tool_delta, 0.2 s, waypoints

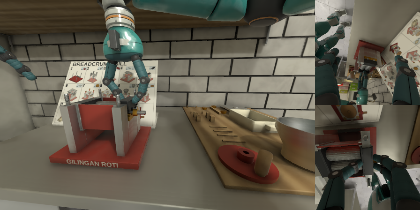R -74 45 264, 4 100 0, 99 -4 -11, 21, tips 0 -19 145, 12 19 147, -12 19 146. L -330 -11 222, 41 91 9, -22 0 98, 126, tips 0 75 146, 12 -74 146, -12 -74 147. Base. Head -20 14. Camera 184, 0 24 97, 100 0 0

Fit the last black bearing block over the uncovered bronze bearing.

R500500505500500500485t500515494i500488496m500489496 L500500500t500500500i500500500m500500500 B500500500
